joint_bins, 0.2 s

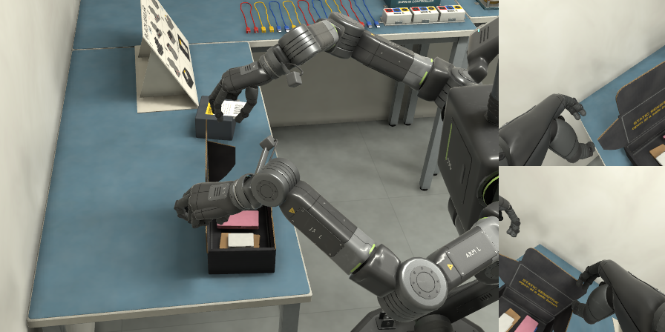R joints 114 22 -78 82 62 -83 57, 612 -54 329, 24 2 -97, 97 4 24, 26, tips 15 27 124, 23 69 125, 6 68 125, -10 40 66, -21 39 59. L joints 95 38 -62 75 72 -67 32, 669 193 260, 17 -28 -95, -97 11 -20, 50, tips 15 -14 124, 24 -79 125, 7 -79 125, -10 -40 66, -21 -39 60. Torso joints 248. Base. Camera 629 1132 1175, -4 -77 -64, -100 4 1

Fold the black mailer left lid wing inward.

129 93 127 73 132 130 112 83 128 128 128 128 128 128 128 128 128 128 128 128 128 128 128 110 141 128 142 124 142 129 133 128 128 128 128 128 128 128 128 128 128 128 128 128 128 128 128 128 128 128
